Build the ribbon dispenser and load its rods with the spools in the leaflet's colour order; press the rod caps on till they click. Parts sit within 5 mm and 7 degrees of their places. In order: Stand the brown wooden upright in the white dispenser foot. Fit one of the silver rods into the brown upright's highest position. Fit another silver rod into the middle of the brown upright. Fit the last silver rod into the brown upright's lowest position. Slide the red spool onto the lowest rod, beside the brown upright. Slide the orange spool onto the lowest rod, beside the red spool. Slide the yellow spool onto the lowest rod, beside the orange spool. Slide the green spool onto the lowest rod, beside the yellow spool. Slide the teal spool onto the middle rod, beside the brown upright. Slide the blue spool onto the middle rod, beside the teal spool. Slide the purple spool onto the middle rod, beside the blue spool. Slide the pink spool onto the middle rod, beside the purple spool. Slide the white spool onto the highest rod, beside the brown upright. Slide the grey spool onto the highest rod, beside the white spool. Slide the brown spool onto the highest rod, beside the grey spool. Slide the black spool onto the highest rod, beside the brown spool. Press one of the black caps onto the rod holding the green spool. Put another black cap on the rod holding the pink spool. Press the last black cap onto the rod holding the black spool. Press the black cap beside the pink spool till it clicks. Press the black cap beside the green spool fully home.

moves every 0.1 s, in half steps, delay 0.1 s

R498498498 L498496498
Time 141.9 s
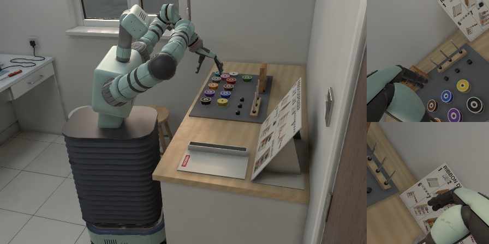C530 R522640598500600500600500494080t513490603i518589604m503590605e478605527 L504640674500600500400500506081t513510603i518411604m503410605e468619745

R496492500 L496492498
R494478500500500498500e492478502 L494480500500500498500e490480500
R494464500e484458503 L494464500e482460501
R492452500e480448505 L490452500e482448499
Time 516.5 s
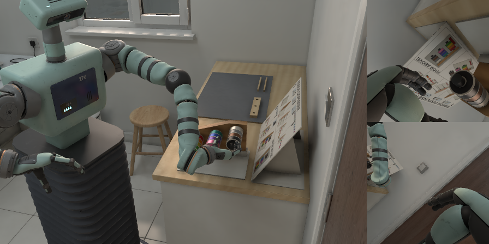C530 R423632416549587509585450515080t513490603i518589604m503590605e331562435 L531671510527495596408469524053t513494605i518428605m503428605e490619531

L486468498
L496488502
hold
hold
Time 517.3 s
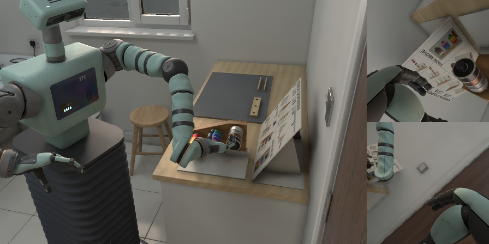C530 R423632416549586509585450515080t513490603i518589604m503590605e331562435 L526666509527495596408468524052t513493605i518429605m503429605e489610528

L461574535498498508500t500496500i500505500m500505500
L465564531498498508500t500496500i500505500m500505500
L471548525t500496500i500505500m500505500e502534508
L483526515500500504500t500496500i500505500m500505500e502522506
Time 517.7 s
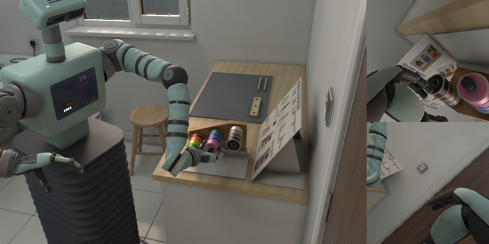C530 R423632416549587509585450515080t513490603i518589604m503590605e331562435 L518681516526498597410464524040t513488605i518435605m503436605e488617528

Lt500496500i500505500m500504500e500508502
Lt500495500i500505500m500505500
Lt500495500i500505500m500504500
Lt500495500i500505500m500504500
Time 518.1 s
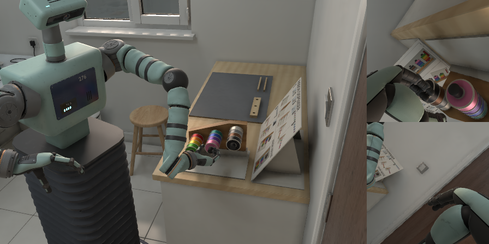C530 R423632416549587509585450515080t513490603i518589604m503590605e331562435 L516685517526498596410462524030t513483605i518441605m503441605e488620528

Lt500495500i500505500m500505500
Lt500495500i500505500
Lt500495500i500505500m500505500
Lt500495500i500505500m500505500
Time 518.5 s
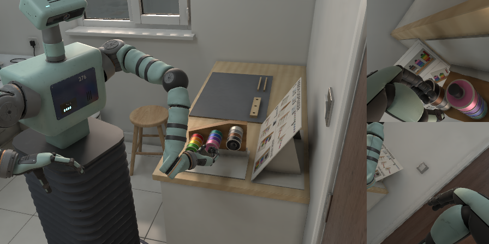C530 R423632416549587509585450515080t513490603i518589604m503590605e331562435 L516685517526498597410462523020t513478605i518447605m503446605e488620528

Lt500494500i500505500m500505500
Lt500494500i500506500m500505500
Lt500494500i500506500m500505500
L500500504t500494500i500505500m500505500
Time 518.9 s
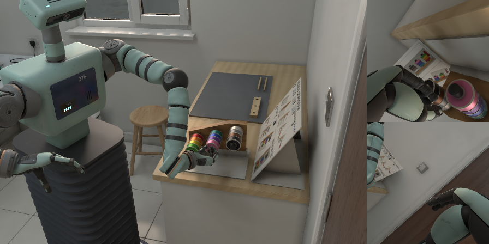C530 R423632416549587509585450515080t513490603i518589604m503590605e331562435 L516685517526498597410462523006t513471605i518453606m503452605e488620528

L500516506502500498500t500494499m500504500
L500534510504502498500t500495498i500505498m500502499
L500538514504504498500t501483493i499512495m501506497
L499534516504502498500t501489496i499507497m501503498
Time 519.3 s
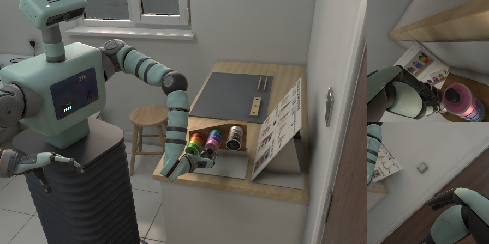C530 R423632416549587509585450515080t513490603i518589604m503590605e331562435 L517689518526496596410463523000t513466605i518458605m503457605e488624528

L501520516t501496499i499501499m500500501
L503506518m500499501
L503496518500502500500t501497499i500502499
L503494516
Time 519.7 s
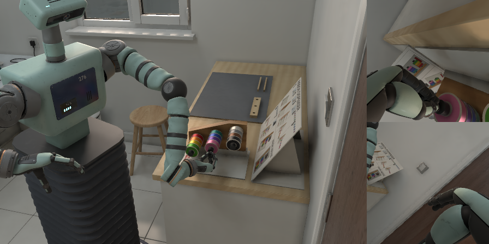C530 R423632416549587509585450515080t513490603i518589604m503590605e331562435 L517694521527494596410463523000t512465604i517458605m504458605e487628529

L504492514
L504492514
L503492516t501494498i499506498m500501499
L503492520
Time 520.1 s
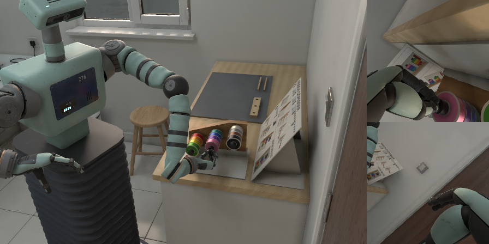C530 R423633416549586509585450514080t513490603i518589604m503590605e331562435 L518693523528494596410463524000t512465604i518458605m504458605e489626530

L505492520t502493498
L507492522
hold
hold
